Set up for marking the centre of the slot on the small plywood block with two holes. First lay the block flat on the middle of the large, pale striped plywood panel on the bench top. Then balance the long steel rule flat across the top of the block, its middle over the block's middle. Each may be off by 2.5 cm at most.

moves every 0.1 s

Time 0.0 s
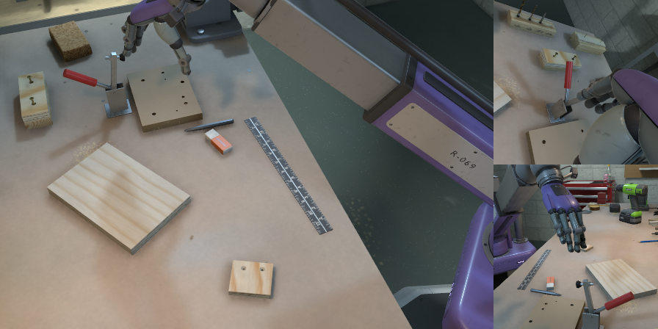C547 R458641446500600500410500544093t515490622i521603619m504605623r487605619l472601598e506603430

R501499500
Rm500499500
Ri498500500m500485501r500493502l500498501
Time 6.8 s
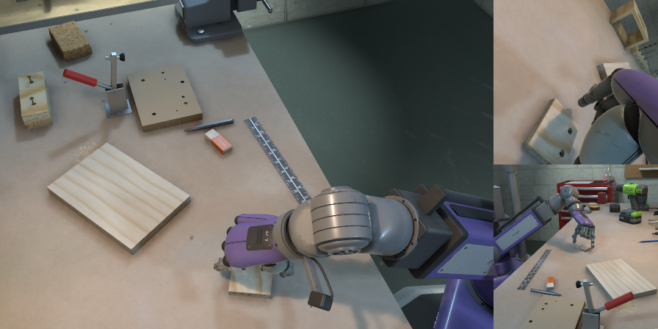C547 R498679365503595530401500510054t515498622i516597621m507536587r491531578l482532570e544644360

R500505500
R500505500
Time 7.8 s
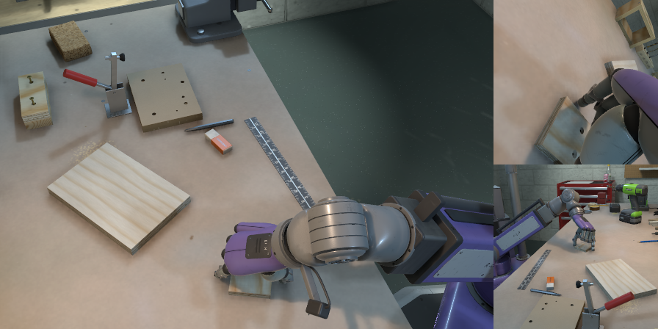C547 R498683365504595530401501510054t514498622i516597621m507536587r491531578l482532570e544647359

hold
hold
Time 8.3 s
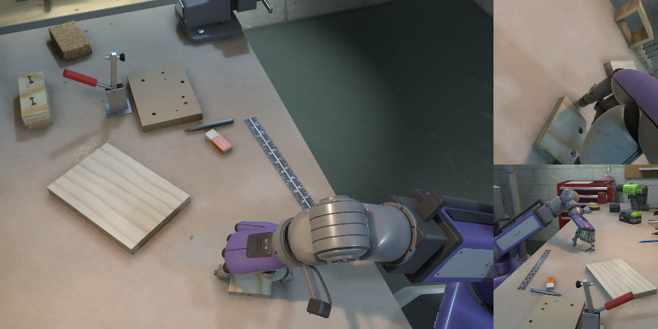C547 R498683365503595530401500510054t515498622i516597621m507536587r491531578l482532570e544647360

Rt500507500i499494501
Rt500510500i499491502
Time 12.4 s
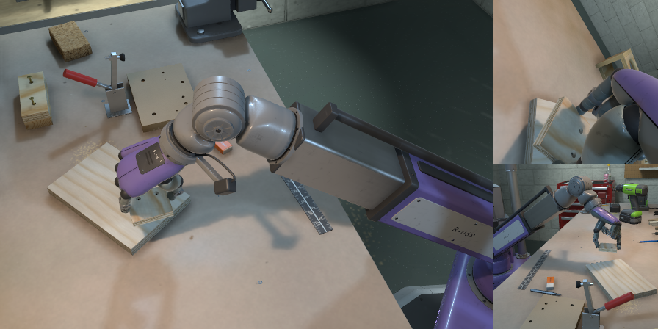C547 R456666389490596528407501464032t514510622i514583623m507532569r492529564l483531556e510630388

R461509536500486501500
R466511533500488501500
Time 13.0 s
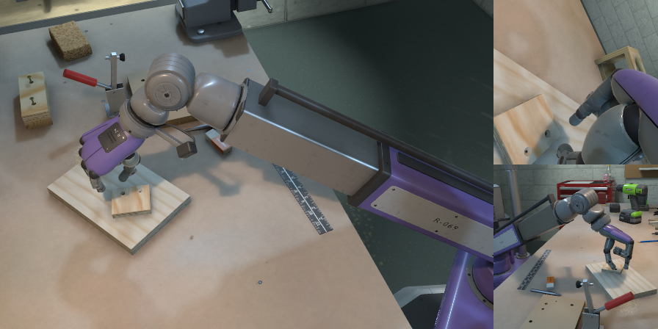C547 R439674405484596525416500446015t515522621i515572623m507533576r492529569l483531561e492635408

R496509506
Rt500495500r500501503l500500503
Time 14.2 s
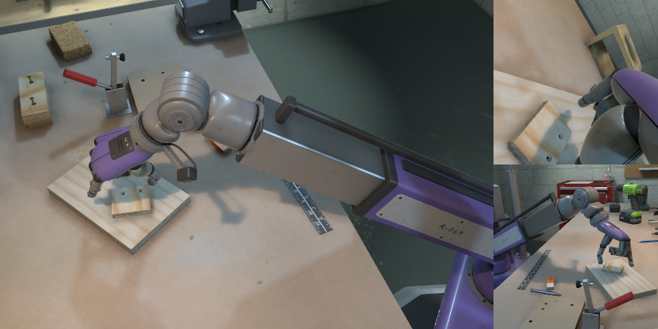C547 R446673401492595529404500474054t515498622i515597620m506536587r492531579l482532570e498636398

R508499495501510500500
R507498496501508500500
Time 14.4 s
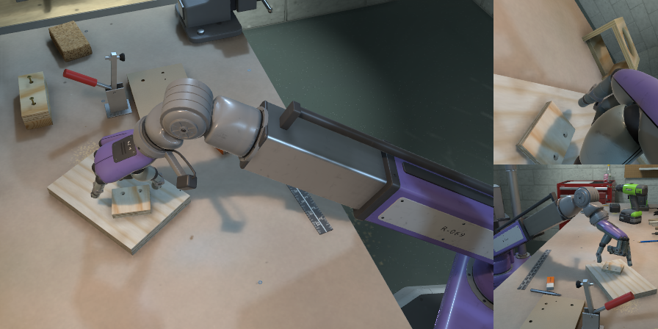C547 R447673400493595530402500480054t515498622i515597620m506536587r492531579l482532571e499636395

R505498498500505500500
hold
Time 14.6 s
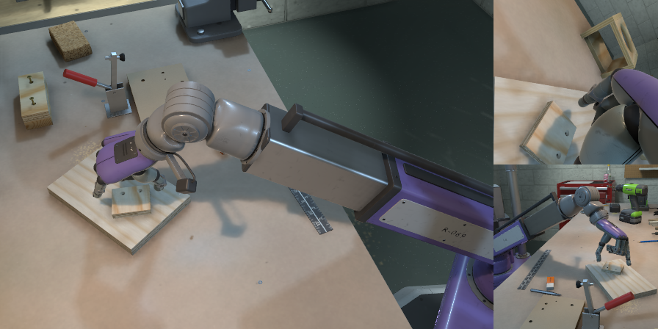C547 R448673400494595530401500483054t515498622i515597620m506536587r492531579l482532571e500636393

R501499500500501500500
hold
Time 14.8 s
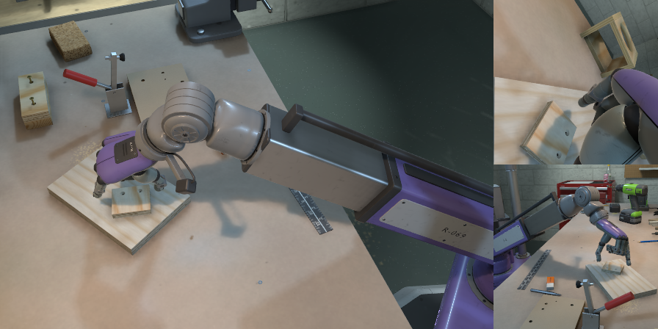C547 R448673400495595531401500484054t515498622i515597620m506536587r492531579l482532571e500636393

hold
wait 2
R501498500
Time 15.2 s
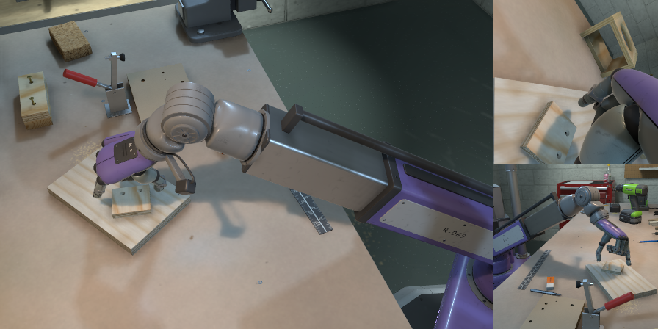C547 R448673400495595531401500484054t515498622i515597620m506536587r492531579l482532571e500636393

hold
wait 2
R502500501
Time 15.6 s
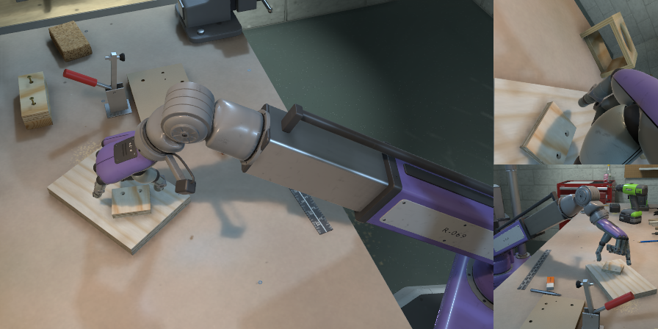C547 R448673399495595531401500484054t515498622i515597620m506536587r492531579l482532571e500635393

R502502501
R502504500
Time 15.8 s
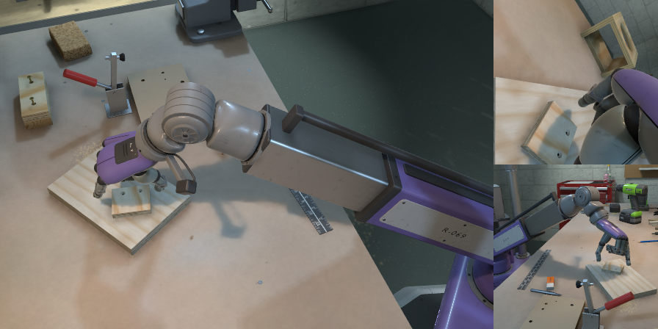C547 R448673400495595531401500484054t515498622i515597620m506536587r492531579l482532571e500636393

R501504500
R501504500
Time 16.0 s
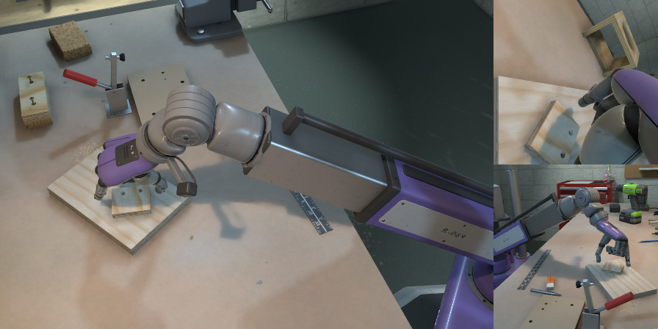C547 R448674399495595531401500484054t515498622i515597620m506536587r492531579l482532571e500637393

R501505501
R501505501
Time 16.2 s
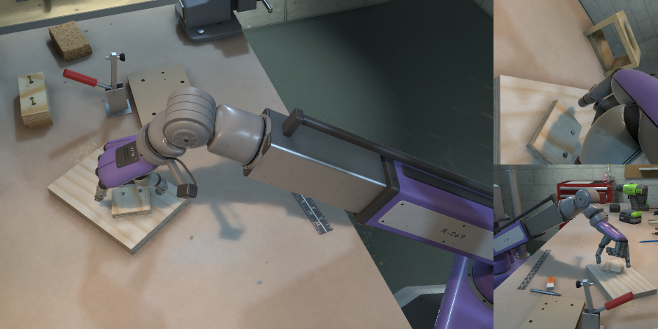C547 R448675399495595531401500484054t515498622i515597620m506536587r492531579l482532571e500638393

R501505501
R501505500
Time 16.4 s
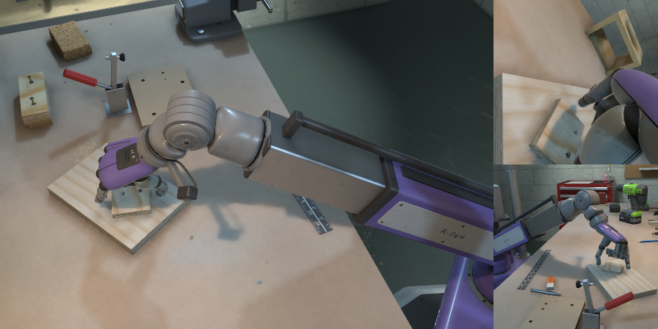C547 R448676399495595531401500484054t515498622i515597620m506536587r492531579l482532571e500639393

R501505500
R501505500
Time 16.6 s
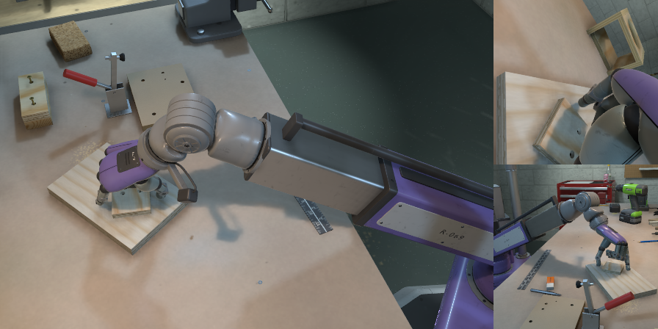C547 R448678399495595531401500484054t515498622i515597620m506536587r492531579l482532571e500640393

R501505501
R501505501
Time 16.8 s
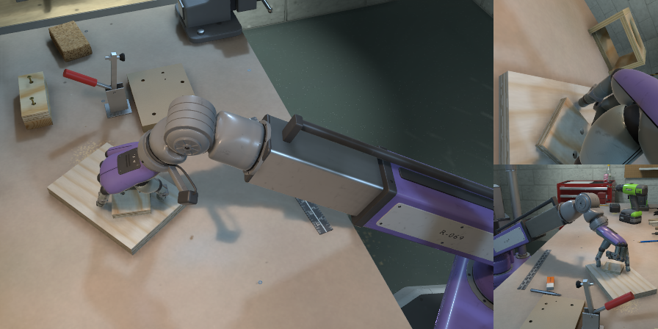C547 R448678399495595531401500484054t514498622i515597620m506536587r492531579l482532571e500640392

R501499501
hold
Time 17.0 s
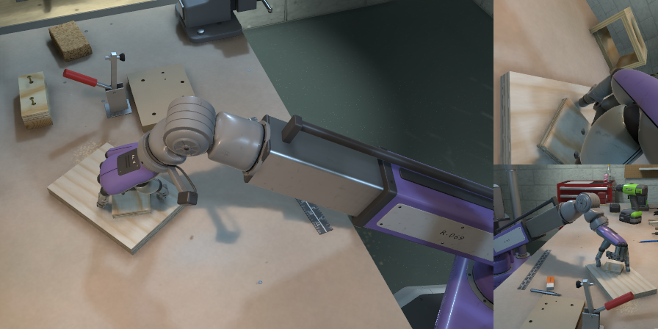C547 R448678399496595531401501484054t514498622i515597620m506536587r492531579l482532571e500640392

Rt502499500
Rt501500500
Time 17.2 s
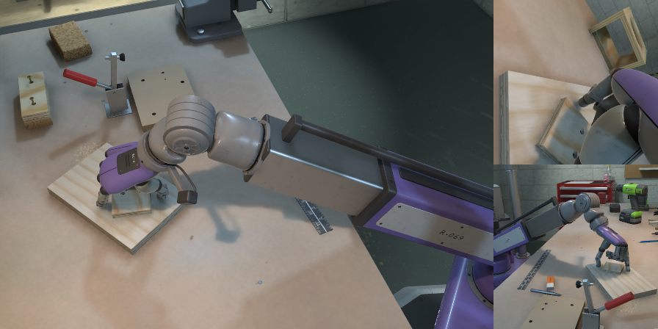C547 R448678399495595531401500484054t514498622i515597620m506536587r492531579l482532571e500640392

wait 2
R501500501
R501502501t501502500i500498500
Rt500505500i500495501
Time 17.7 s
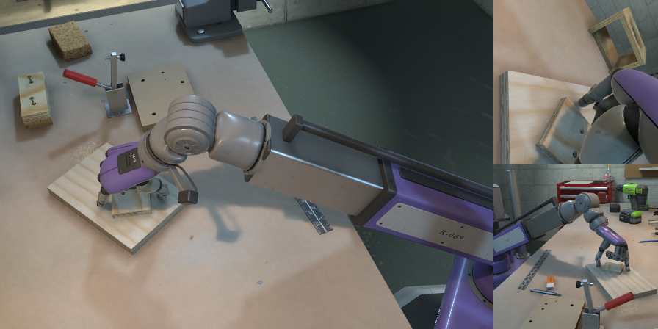C547 R448678399495595531401500484053t514498622i515597621m506536587r492531579l482532571e500640393

Rt501508500i500492502
Rt501511500i500495501
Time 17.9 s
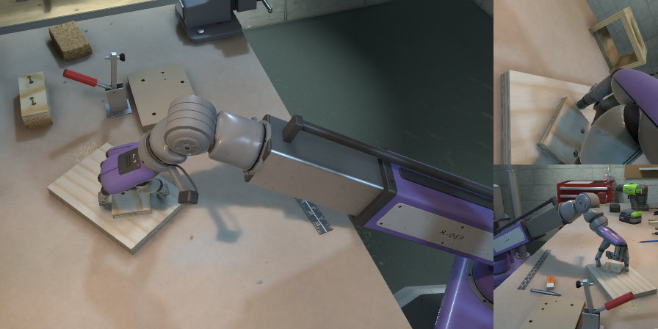C547 R448678399495595531401500484050t514499622i515593621m506536587r492531579l482532571e500640392

Rt501512500i500494501
Rt502511500i500493501
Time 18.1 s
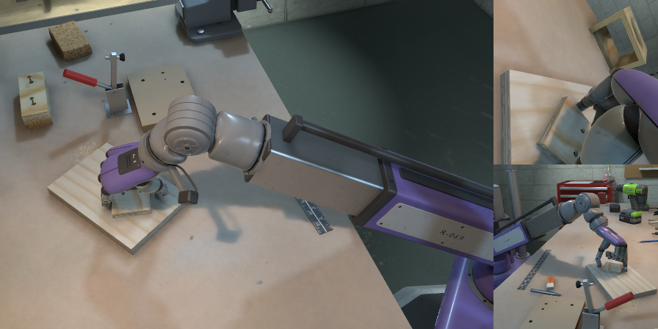C547 R448678399495595531401501484045t513503621i515590622m506536587r492531579l482532571e500640392

Rt502511501i500496501
Ri500495501
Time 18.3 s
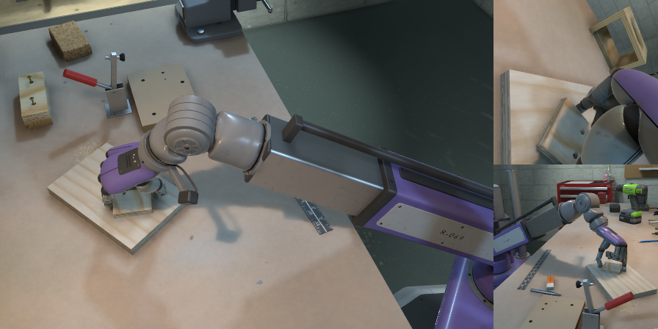C547 R448679399495595531401501484040t512506622i515585623m506536587r492531579l482532571e500640393

Rt503502501
Rt503505500i500490500m501500498r500499497l501500499
Rt503513499i501484500m501498496r500499496l501499496
